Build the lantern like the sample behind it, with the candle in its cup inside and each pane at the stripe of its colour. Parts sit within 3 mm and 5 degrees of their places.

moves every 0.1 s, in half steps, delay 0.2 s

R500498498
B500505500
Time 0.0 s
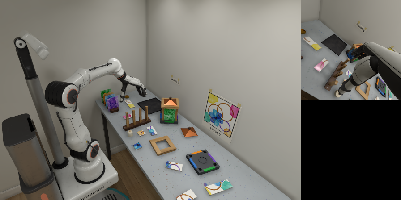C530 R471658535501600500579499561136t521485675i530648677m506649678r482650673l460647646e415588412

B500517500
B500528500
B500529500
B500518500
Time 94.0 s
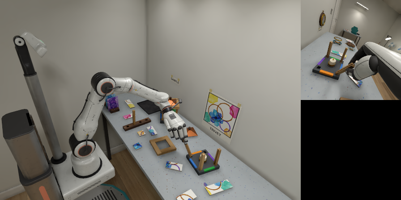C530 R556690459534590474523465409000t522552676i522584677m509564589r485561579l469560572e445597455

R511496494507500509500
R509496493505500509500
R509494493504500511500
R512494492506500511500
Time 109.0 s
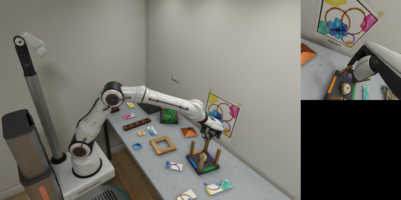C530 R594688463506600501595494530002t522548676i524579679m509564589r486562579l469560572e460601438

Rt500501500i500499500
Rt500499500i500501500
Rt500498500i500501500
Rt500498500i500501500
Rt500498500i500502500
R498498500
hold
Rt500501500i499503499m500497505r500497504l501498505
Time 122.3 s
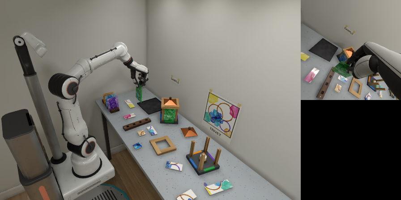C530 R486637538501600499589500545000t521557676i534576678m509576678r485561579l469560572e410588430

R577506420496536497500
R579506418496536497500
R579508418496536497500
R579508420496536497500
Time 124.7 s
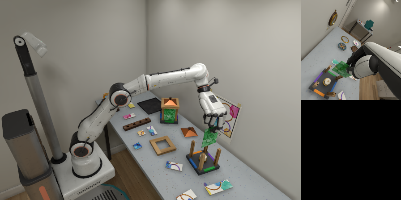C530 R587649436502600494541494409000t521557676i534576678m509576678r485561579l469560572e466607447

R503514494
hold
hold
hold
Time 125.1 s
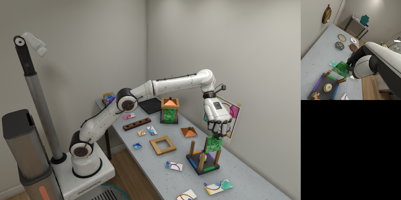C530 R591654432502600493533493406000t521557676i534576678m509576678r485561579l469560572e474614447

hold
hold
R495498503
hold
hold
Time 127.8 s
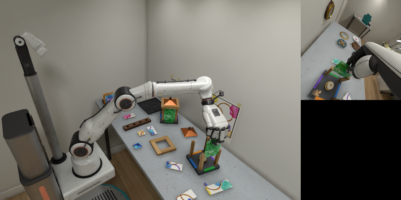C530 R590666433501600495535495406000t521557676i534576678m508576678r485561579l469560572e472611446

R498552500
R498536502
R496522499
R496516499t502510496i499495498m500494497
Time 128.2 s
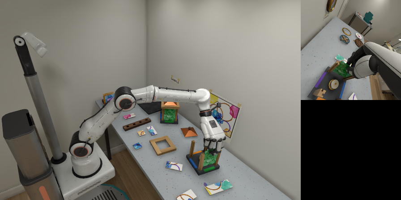C530 R590683433501600495535495406000t521557676i534576678m508576678r485561579l469560572e472612446

R498506500500498500500t501503499i500498499m500498499
Rt500499500i500501500m500501500
R498498500t500499500
Rt500498500i500502500m500502500
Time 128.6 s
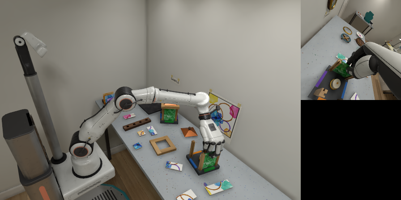C530 R590687433501600495535495407000t522556676i534576678m509576678r485561579l469560572e472612446

Rt500498500i500502500m500502500
Rt500494500i500506500m500506500r500499502l500499502
Rl501496504
Rm500504500r500497508l500498506
Rr500498505l502497505
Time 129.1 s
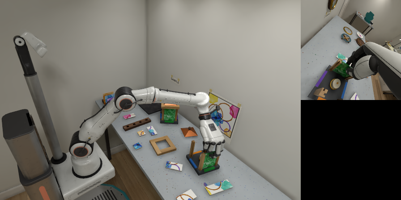C530 R590687433501600495535495407006t521553676i534580678m509580678r485561580l468560572e472612446

R498480500i500501500r501496506l501499507
R498458500500498498500r501497505l501499506
R496428501500492500500r500498504l501500505
R493408503500484502500r500500503
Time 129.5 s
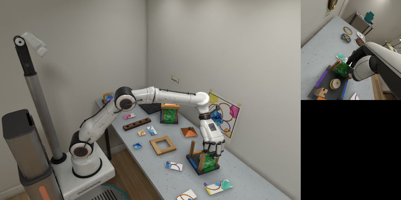C530 R590686433501600495535495407014t522549676i534584678m509584678r486557587l469555579e472612446

R486394512500474500500r500501502
R474396524502466500500
R457404539502462502500r500501502
R445418549500462502500
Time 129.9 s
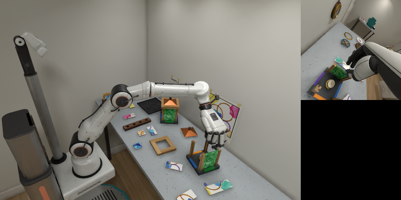C530 R589668434501600494546495412014t522549676i534585678m509584678r486556592l470555584e466607445

R437434560500462500500
R429446567502462502500
R425460572502462502500
R423470572502464502500
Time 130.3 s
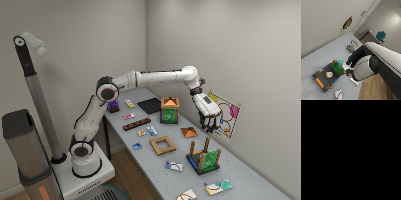C530 R578650445502600495570495429014t522549676i534585678m509584678r486556594l470555584e450596443

R418478575502462502500
R418486575502462502500
R420492575504462503500
R420496575503462505500
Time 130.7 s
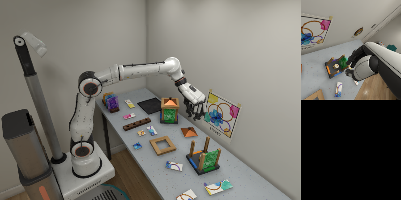C530 R561643461502600495588496452014t522549676i534585678m509584678r486556594l470555584e431590441

R420500575503462505500
R420504577504462503500
R420506577504462503500
R420508577501462504500
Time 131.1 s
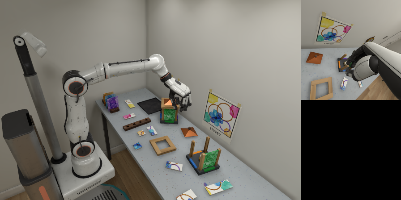C530 R544642478502600496598497480014t522549676i534585678m509584678r486556594l470555584e417588436

R422512576501464504500
R422514576503462505500
R422514574504462503500
R422516576504462503500
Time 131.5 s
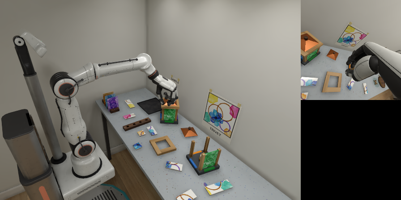C530 R526644496502600496600498509014t522549676i534585678m509584678r486556594l470555584e408588431

R422518576503462505500
R422520578503462505500
R422522576503462505500
R424522574503462505500
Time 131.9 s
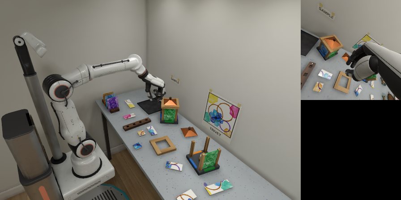C530 R509647512502600497593499537014t522549676i534585678m509584678r486556594l470555584e404588426

R422522576504462503500
R422522578504462503500
R422522578503462505500
R424522576503462505500
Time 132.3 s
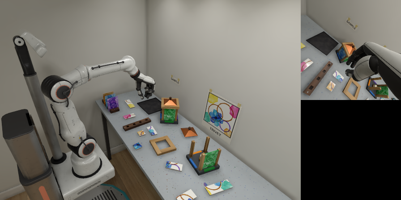C530 R492652529502600497578500562014t522549676i534585678m509584678r486556594l470555584e405588424

R424522574503462505500
R424522574504462503500
R424522576504462503500
R422522578503462505500
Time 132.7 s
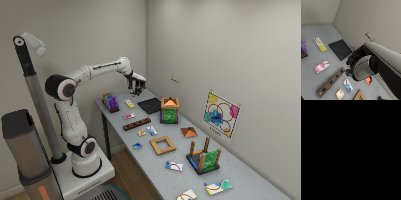C530 R474657546502600498556501583014t522549676i534585678m509584678r486556594l470555584e408588427

R422522578503462505500
R424522576504462503500
R424520574504462503500
R422522576503462505500
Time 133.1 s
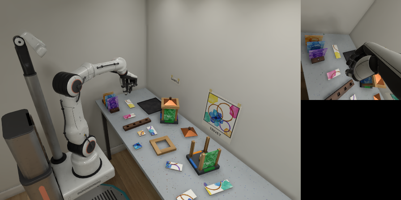C530 R457662563502600498530501595014t522549676i534585678m509584678r486556594l470555584e413587435

R423522578503462505500
R423522578503462505500
R422522576502462502500
R424522574504462503500
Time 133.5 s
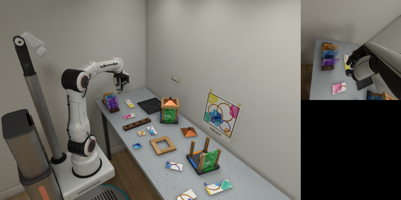C530 R440667580502600499501501600014t522549676i534585678m509584678r486556594l470555584e416589448

R424526576503462505500
R424528574503462505500
R429536569504464503500
R439544558504468503500
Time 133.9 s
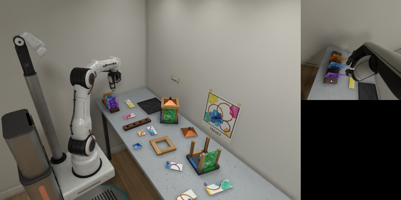C530 R423672596502600499472501596014t522549676i534585678m509584678r486556594l470555584e418593466

R461544540501476504500
R482534519502484502500
R495518505
R500506500502498502500
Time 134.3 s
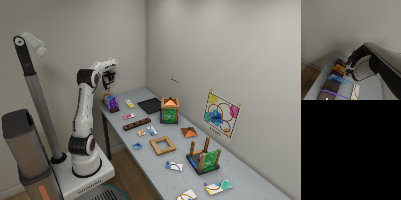C530 R410681609502600500449501586014t522549676i534585678m509584678r486556594l470555584e418601481

hold
hold
hold
hold
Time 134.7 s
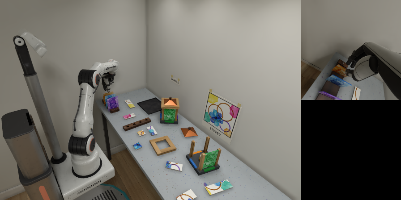C530 R409683610501600500446500584014t522549676i534585678m509584678r486556594l470555584e418603483

hold
R503500496
hold
hold
hold
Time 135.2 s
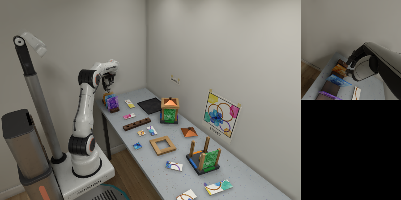C530 R410684610501600500446500584014t522549676i534585678m509584678r486556594l470555584e418603483

R501518496
R501536496t500502500i500498500m500498500
R500540498t500504500i500496500m500495500
R498528498t500504500i500496500
R499514496t500504500i500496500m500495500
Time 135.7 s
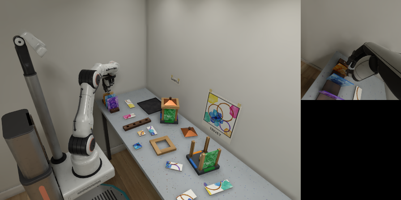C530 R410688610501600500446500584014t522549676i534584678m509584678r486556594l470555584e419603484

Rt500504500i500496500m500495500
R500496498t499504500i500495500m500495500
Rt499504500i500495500m500496500
Rt500501500i500497500m500499499
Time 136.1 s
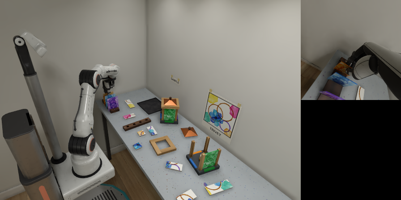C530 R410692610500600500446500584003t522554677i534579678m509577678r486556594l470555584e419604485

Rt501506498i499499499m500497498r499501499l500500499
Rt501512496i498497498m500495497r500500496l500500497
Rt501516494i498495497m500493496r500500496l501500496
R500494498t501514495r500500496l501501496
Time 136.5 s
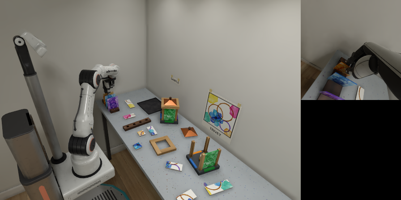C530 R410692610500600501446500584000t522555677i534576678m509576678r486557593l470555584e419604485

R500476498t501514495i499494498m499492496r500500496l501501496
R500450498500502500500r500500496
R501422496500512500500m499492497r500501496l500501497
R501402494500522500500r500501496l500501497
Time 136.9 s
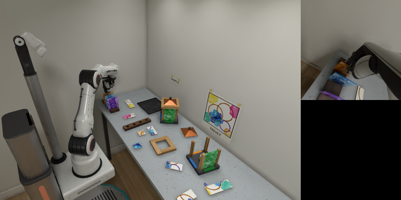C530 R410690610501600500446500584000t522557676i533576677m509576678r486557588l470556579e419603484

R503390492500530500500
R508390491498534498500i498493498r499501496l500501497
R512388488498538498500
R517390483500538498500
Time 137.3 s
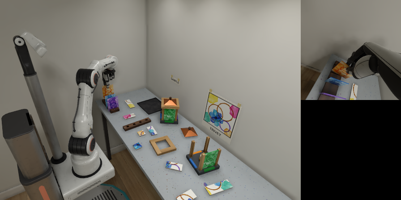C530 R410671609500600501460499592000t522557676i534577678m509575678r486557583l470558575e417599478

R525392476500538498500i499493497r500502499l500501499
R531396471498538498500
R539400464498538498500
R546408457498536498500r499502499
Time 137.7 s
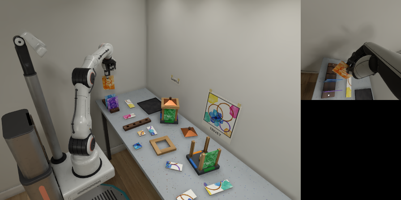C530 R414647606500600501488499599000t522557676i533576678m509575678r486558581l469559573e415596471

R554418448498536498500
R563426444498538498500
R570438437496538497500
R575448432496538497500
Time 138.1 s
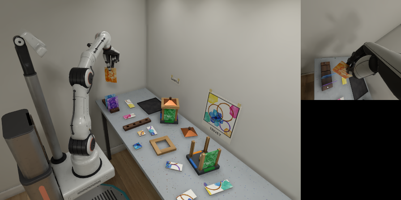C530 R424627597501600501516499599000t522557676i534576678m509575678r485561580l469559573e415593465

R577462430496536497500
R582470427496538497500
R582482425496538497500
R582490425496536497500
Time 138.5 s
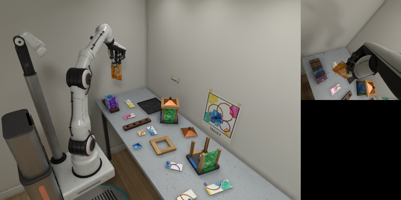C530 R440615583501600500544500590000t522557676i534576678m509575678r485561580l469559573e415590456

R584496423496536497500
R586500424496538497500
R584506423496538497500
R584510423496538497500
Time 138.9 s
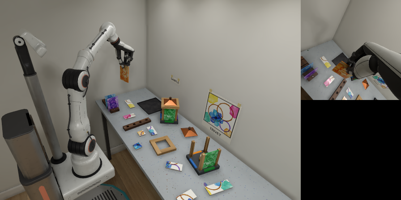C530 R458612567501600499568500574000t522557676i534576678m509575678r485561580l469559573e415588447

R584512425496538497500
R582514425496538497500
R584520423494538497500
R584522423496538497500
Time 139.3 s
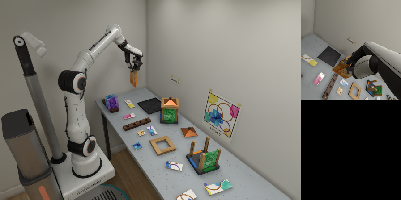C530 R476614551501600499586500551000t522557676i534576678m509575678r485561580l469559573e415588441

R584524427496538497500
R582524427496538497500
R582526427496538497500
R582528427497538495500
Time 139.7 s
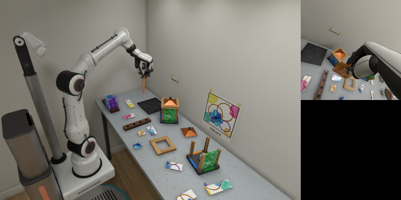C530 R494618535501600498597499524000t522557676i534576678m509575678r485561580l469559573e414588438

R582530427495538495500
R580530427496538497500
R582532427496538497500
R582534427496538497500
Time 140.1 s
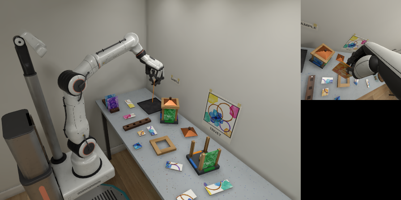C530 R512624519502600497600498495000t522557676i534576678m509575678r485561580l469559573e416588439

R582534427496538497500
R580532427496538497500
R580534427496538497500
R579534429498538498500
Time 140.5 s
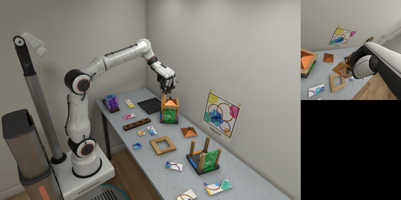C530 R530630504502600496594497467000t522557676i534576678m509575678r485561580l469559573e422588443

R582534427499538496500
R582534427497538495500
R579534429496538497500
R579532429498538498500
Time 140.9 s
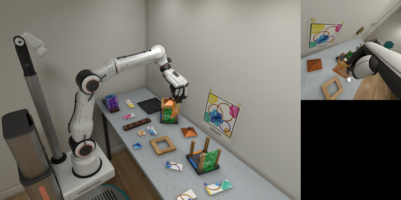C530 R547637488502600496581496441000t522557676i534576678m509575678r485561580l469559573e432591448

R580532427498538498500
R577532428498538498500
R574534434499536496500
R570534437497532495500
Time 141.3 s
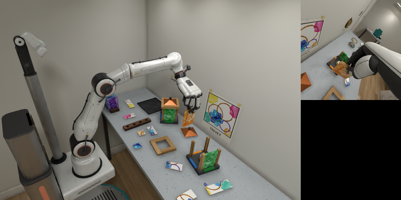C530 R565644472502600495560494420000t522557676i534576678m509575678r485561580l469559573e448597453

R549532454498526498500
R527526472498518498500
R510514488498508498500
hold
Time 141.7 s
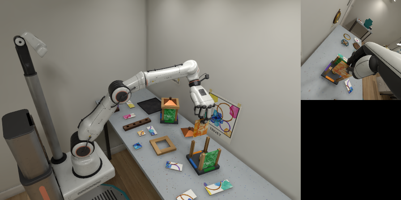C530 R580652460502600494539494408000t522557676i534576678m509575678r485561580l469559573e465608455

R496498501
hold
hold
R498500500500498500500
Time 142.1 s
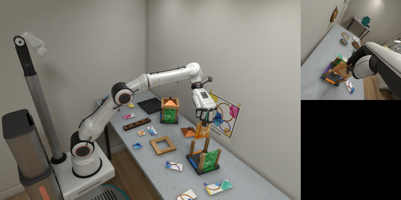C530 R581654458503600493536493407000t522557676i534576678m509575678r485561580l469559573e467610455

R498502502498496500500
R498502502498496500500
R496502501500496500500
R496504499
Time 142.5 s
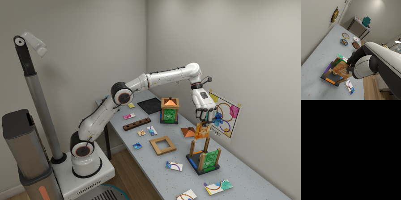C530 R581654458503600493537492407000t522557676i534576678m509575678r485561580l469559573e467609455

R498506498
R498508500
R498508500
R498508500
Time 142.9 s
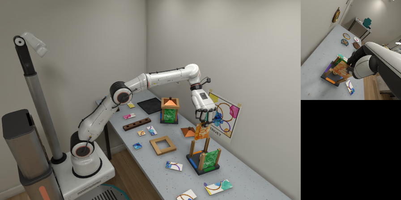C530 R581656458503600493539492408000t522557676i534576678m509575678r485561580l469559573e466609455

R498506500
R496502499
hold
hold
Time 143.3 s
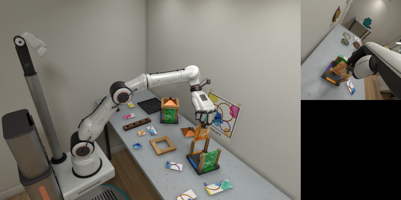C530 R581658459503600493539492408000t522557676i534576678m509575678r485561580l469559573e466608455

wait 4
R496498499
hold
Rt500513496i499495498m499492496
hold
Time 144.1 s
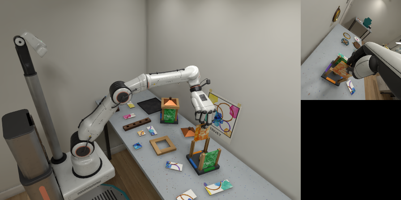C530 R581658459503600493539492408000t522557676i534576678m509575678r485561580l469559573e465608455

hold
R498516500
R498538500
R498564498
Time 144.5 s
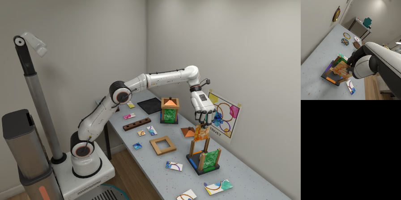C530 R581658459503600493539492408000t522557676i534577678m509575678r485561580l469559573e465608455

R498578498
R498584498
R496576499498500500500
R496552499
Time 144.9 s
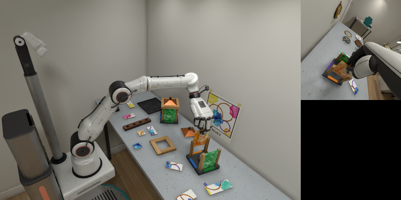C530 R581671458503600493539492408000t522557676i534577678m508575678r485561580l469559573e465608454

R498534500
R498522500
R498516500t500510497i499496499m500494497
R498506500500498500500t500503499i500498500m500498499
